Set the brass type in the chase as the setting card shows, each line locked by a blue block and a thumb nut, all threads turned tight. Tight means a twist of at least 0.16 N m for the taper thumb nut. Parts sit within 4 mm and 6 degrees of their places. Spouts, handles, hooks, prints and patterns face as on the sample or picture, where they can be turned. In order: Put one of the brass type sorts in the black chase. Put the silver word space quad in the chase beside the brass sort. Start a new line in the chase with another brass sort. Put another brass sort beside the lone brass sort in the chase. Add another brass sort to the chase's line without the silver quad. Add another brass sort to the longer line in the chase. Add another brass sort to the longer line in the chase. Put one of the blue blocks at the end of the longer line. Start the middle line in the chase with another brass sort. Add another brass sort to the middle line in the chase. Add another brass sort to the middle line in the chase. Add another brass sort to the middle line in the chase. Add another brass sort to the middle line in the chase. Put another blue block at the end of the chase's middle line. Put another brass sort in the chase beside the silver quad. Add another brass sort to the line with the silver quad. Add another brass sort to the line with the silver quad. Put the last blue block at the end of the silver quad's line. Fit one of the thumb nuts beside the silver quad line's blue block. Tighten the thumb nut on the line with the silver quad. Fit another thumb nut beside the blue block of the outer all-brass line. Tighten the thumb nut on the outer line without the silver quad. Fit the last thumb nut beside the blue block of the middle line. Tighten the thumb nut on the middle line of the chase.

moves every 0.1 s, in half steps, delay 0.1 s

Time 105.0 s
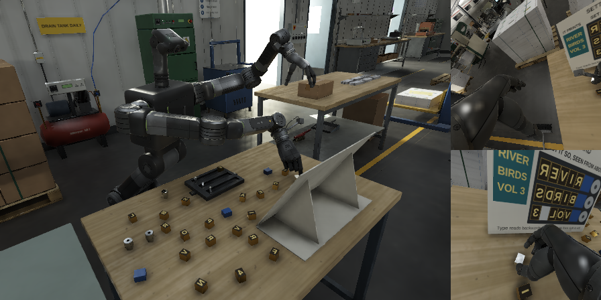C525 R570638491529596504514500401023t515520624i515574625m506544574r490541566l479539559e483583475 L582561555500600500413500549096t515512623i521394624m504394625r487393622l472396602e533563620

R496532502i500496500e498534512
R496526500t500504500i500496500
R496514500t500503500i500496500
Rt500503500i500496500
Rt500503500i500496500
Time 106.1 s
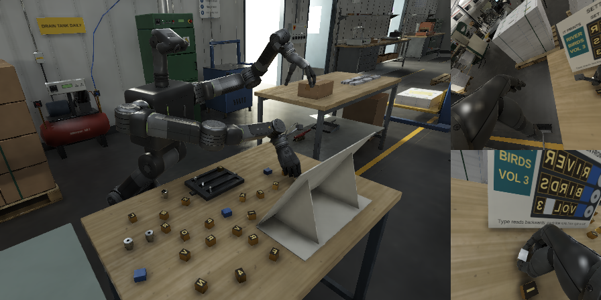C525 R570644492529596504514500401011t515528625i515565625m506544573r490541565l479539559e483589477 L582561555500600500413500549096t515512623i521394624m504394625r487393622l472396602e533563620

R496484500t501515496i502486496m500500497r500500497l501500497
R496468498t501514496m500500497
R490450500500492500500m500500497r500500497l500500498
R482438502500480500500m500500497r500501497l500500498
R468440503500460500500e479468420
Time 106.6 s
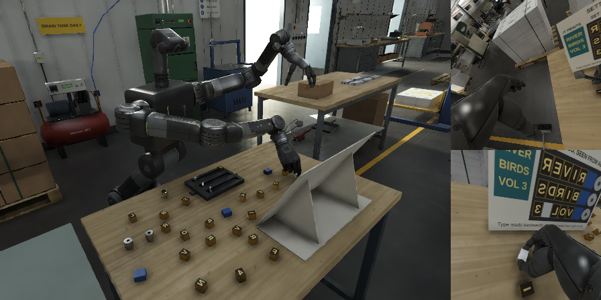C525 R569639492529596505516500401010t515529624i515564625m506544568r490540561l479539555e483586474 L582561555500600500413500549096t515512623i521394624m504394625r487393622l472396602e533563620

R454452505500444500500m500500497r500501497l500501498e468472401
R442472505502430500500e454482391
R434486509502420500500e442494391
R432496511500416500500m500501498r500501499l500501499e438500403
R432498513500414500500e436500415
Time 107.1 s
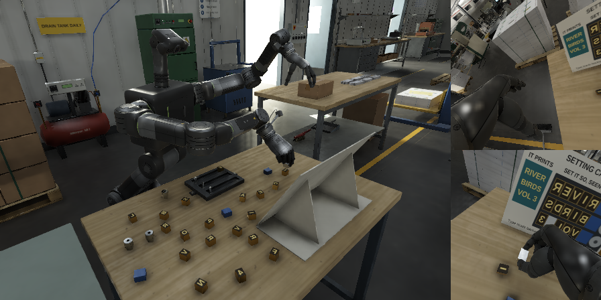C525 R557629494523596519564500423010t515529624i515564625m507544564r490541557l479540552e473580449 L582561555500600500413500549096t515512623i521394624m504394625r487393622l472396602e533563620

R434498513502416500500e435500427
R434498513502416502500e439498439
R434498513502414500500e447496451
R434498513502414500500
R436498513502416500500
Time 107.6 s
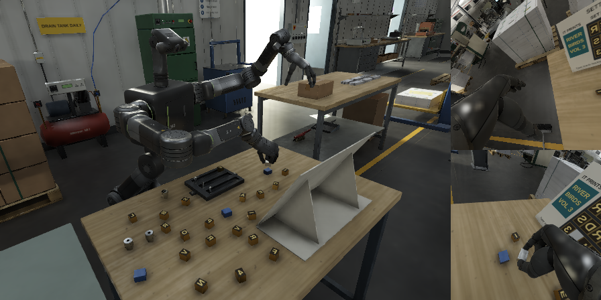C525 R538629499502596529600500491011t515529624i515564625m507545563r490542556l478541551e456579430 L582561555500600500413500549096t515512623i521394624m504394625r487393622l472396602e533563620

R436498513500416500500
R436498515500416500500
R436498515502414500500
R434500517502414502500
R434498517502414502500
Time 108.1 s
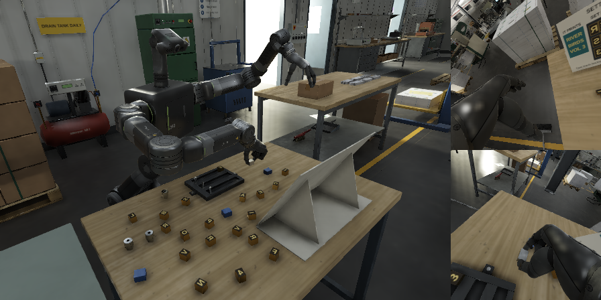C525 R520629502482596522577500564011t515529624i515564625m507545563r490542556l478541551e451583426 L582561555500600500413500549096t515512623i521394624m504394625r487393622l472396602e533563620

R432498517502414502500
R432498517502416502500e532512527
R430498519500416502500e535504531
R430498519500416500500e539502537
R432500519500416500500e539504539
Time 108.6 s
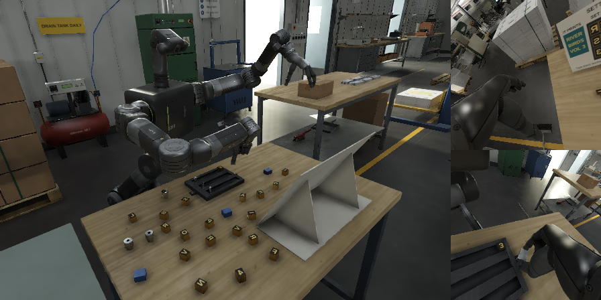C525 R502629506471596503509500600011t515529624i515564625m507545563r490542556l478541551e457587432 L582561555500600500413500549096t515512623i521394624m504394625r487393622l472396602e533563620

R432502517500418502500e539504541
R440510513500430502500e533508537
R454520511500446502500e523510530
R468528507500464502500
R482526504500480500500
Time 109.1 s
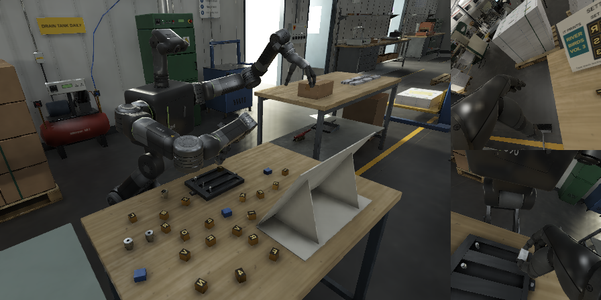C525 R486632510476596483442500581011t515529624i515564625m507545563r490542556l478541551e466590441 L582561555500600500413500549096t515512623i521394624m504394625r487393622l472396602e533563620

R490516500
hold
hold
R498498500
hold
R500500500
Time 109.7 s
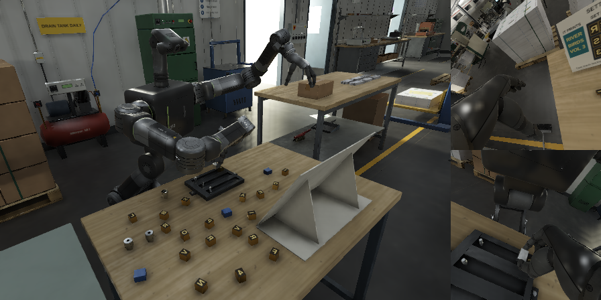C525 R484635510477596482438500578011t515529624i515564625m507545563r490542556l478541551e466591442 L582561555500600500413500549096t515512623i521394624m504394625r487393622l472396602e533563620

R500502500
R500512500
R498522500
R498522500
R500518500
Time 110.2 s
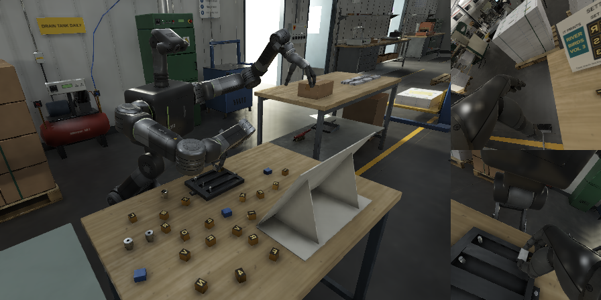C525 R484639510477596482438500578011t515529624i515564625m507545563r490542556l478541551e466593442 L582561555500600500413500549096t515512623i521394624m504394625r487393622l472396602e533563620

R500514500
R500510500
hold
R498500500
hold
hold
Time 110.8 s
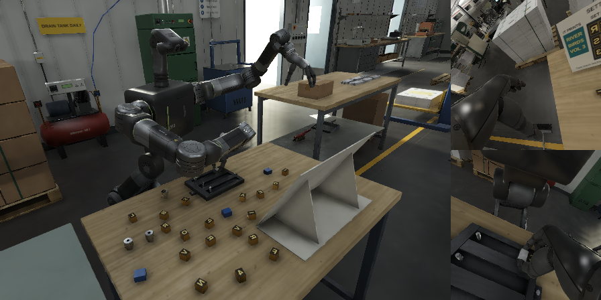C525 R485642510477596482438500578011t515529624i515564625m507545563r490542556l478541551e466595443 L582561555500600500413500549096t515512623i521394624m504394625r487393622l472396602e533563620

Rt501510497i502489497l500501500
R498496500t500504499i500496499l500501500
Rt500499500i500501500l500499500
Rt500499500l500499500
Rt500498500i500502500
R498496498t500498500i500502500
R498486498t500495500i500506500m500499502r500499501l501500501
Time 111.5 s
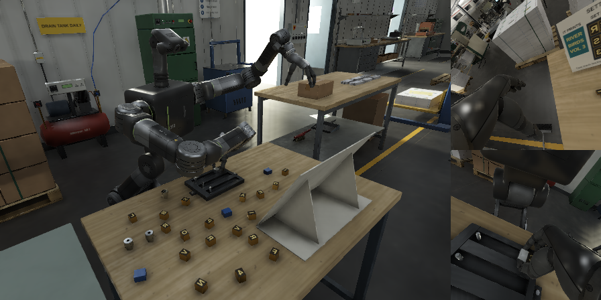C525 R485641510477596482438500578015t515526624i515567625m507545563r490542556l478541551e466595443 L582561555500600500413500549096t515512623i521394624m504394625r487393622l472396602e533563620

R498472498500502500500t500494500i500506500m500499505r500499504l501498503
R500454492498510500500i500505500m500498507l501499505
R502444482498522502500m500499507r500499507
R507452466500540502500m500500506l500500502e469472455
R509464454500556502500r500499504l500500502
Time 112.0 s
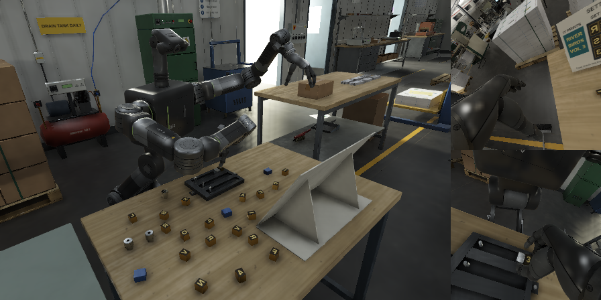C525 R486631508474595484447500585023t515520624i515574625m507543571r490541563l479540556e465591440 L582561555500600500413500549096t515512623i521394624m504394625r487393622l472396602e533563620

R513480442498572504500
R515492436498580504500m500500501r500500501l500500502
R515500432500582504500e409494436
R513498434502582504500l500500502e405490442
R513498434502584504500e401492450
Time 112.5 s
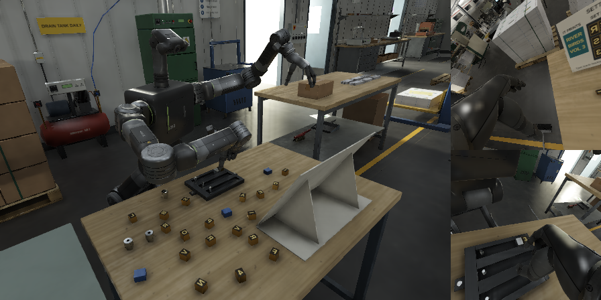C525 R490628491466594508522500598023t515520624i515574625m507543574r490540566l478539559e440587420 L582561555500600500413500549096t515512623i521394624m504394625r487393622l472396602e533563620

R513498434500584504500l501500501e401490458
R513498434502582502500e405488468
R513500432502582502500e406488474
R511500434502582502500e414488482
R509500436504582502500e420484489
